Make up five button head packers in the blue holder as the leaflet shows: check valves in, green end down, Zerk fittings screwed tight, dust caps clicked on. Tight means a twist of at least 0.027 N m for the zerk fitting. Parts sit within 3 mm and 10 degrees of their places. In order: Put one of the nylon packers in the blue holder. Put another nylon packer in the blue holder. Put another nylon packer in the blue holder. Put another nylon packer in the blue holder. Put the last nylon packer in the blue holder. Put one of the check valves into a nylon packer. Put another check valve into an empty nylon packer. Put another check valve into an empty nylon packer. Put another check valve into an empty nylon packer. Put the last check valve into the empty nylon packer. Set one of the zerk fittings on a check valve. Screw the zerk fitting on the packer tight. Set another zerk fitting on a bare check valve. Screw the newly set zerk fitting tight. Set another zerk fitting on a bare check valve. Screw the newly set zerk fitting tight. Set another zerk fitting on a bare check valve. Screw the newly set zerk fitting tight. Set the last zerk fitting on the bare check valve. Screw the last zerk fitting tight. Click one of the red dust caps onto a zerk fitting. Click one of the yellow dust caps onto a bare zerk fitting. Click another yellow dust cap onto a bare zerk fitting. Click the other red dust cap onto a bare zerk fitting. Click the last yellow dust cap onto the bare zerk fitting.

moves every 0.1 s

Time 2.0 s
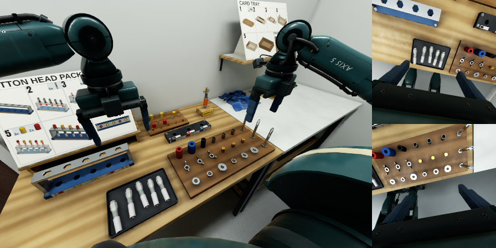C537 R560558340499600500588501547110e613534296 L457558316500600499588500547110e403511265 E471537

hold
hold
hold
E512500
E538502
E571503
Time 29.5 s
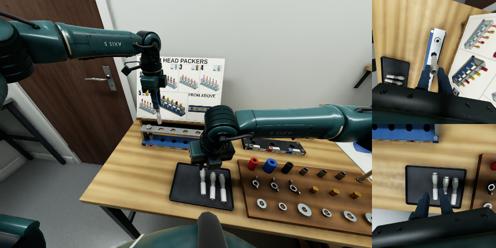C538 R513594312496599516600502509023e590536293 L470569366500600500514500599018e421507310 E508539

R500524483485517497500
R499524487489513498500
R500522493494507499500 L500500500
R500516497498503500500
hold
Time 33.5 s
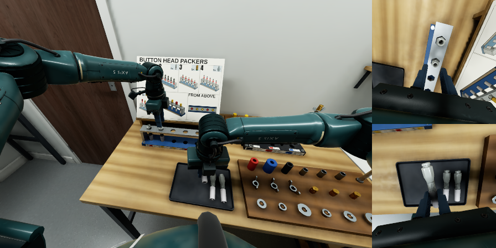C538 R512599311498599512600502504017e587540294 L471588365504600499515500599029e420516313 E508539

R497473521516481502500 L513458487498500489500
R497476522517480502500 L519459480497500484500
R496478522517480503500 L522459478497500481500e478491487
R496478522517480503500 L523459477497500480500
R497478521517481503500 L524460477497500480500
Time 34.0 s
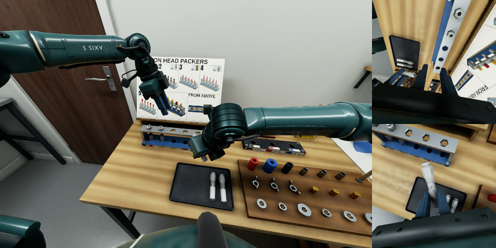C538 R510586323483590540591499541017e593534291 L482565354535593495515500599029e409511307 E508539

R496478521517480503500 L523460477497500480500
R496478520517480502500 L521461478497500481500
R495477520517480503500 L520464480497501482500
R495478520517481503500 L515474486498501487500
R496477520517481503500 L510483491498500491500e495499496
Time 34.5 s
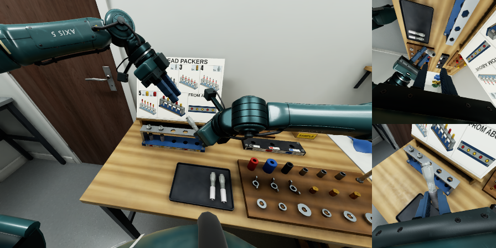C538 R508574334461572557571484569017e602532285 L492547344562578491515500599029e401512302 E508539

R496478518517481503500 L504492495
R496478517517481503500
R497483514513485502500
R498488510509489501500
R498494505505495501500
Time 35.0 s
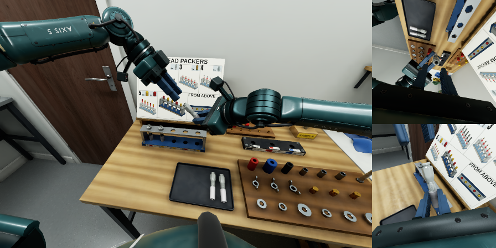C538 R507564342442556559551468580017e608532280 L493546343563577490515500599029e400511301 E508539

hold
hold
R500500499
L501501500
L505507501500500499500
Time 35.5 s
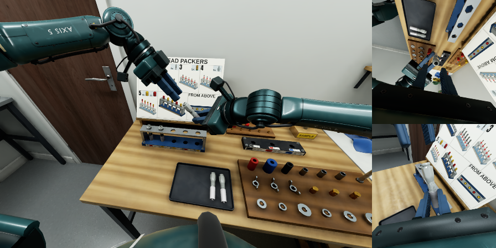C538 R506564342442555560551468579017e608533280 L493546343564577490515500599029e400511302 E508539

L508512503
L510515503500501499500
L511515501
L510513500501500499500
L508510499
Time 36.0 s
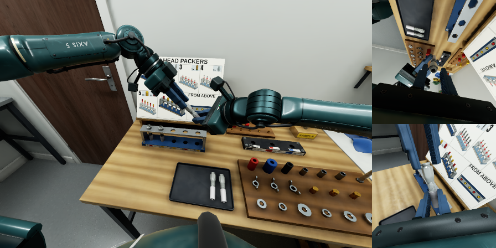C538 R507564342442555560551468579017e608533280 L499554344565576490516499599029e403514304 E508539

L505506499
hold
hold
L499500500500500500480
hold
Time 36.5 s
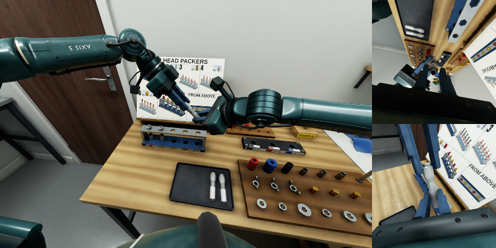C538 R507564342442555560551468579017e608533280 L499555343565575490516499599021e403515305 E508539

L500500500
R500500500500499500500
hold
hold
R500500499500500500515
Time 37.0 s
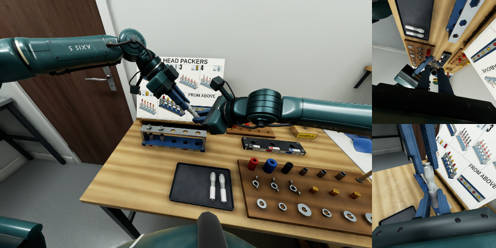C538 R507564342442555560551468580017e608533280 L499555343565575490516499599018e403515305 E508539

R500500499500500500506
R500500500
hold
hold
hold
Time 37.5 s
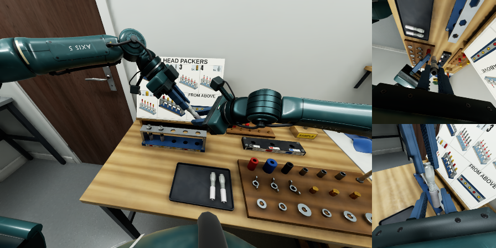C538 R507564342442555560551468580029e608533280 L499555343565576490516499599018e403515305 E508539

hold
hold
R501499499
R506495494
R511491487498502500500 L499500501500500501500
R514497481493508499500 L497503504500500505500
